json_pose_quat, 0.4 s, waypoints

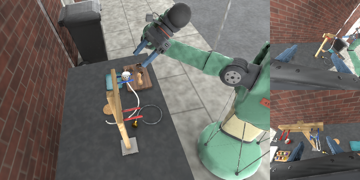R 471 -587 1352, 67 -42 -61, -53 -85 0, 73. L 787 -10 1385, 12 -96 -25, -97 -17 16, 110. Camera 889 -270 1787, -48 -43 -77, -57 82 -10
{"right": {"position": [0.471, -0.587, 1.352], "rotation": [0.123, 0.863, -0.250, 0.423], "gripper": 0.073}, "left": {"position": [0.787, -0.010, 1.385], "rotation": [0.442, 0.634, -0.471, 0.425], "gripper": 0.110}}

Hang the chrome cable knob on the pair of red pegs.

{"right": {"position": [0.534, -0.621, 1.300], "rotation": [0.121, 0.863, -0.246, 0.424], "gripper": 0.064}, "left": {"rotation": [0.442, 0.633, -0.471, 0.426]}}
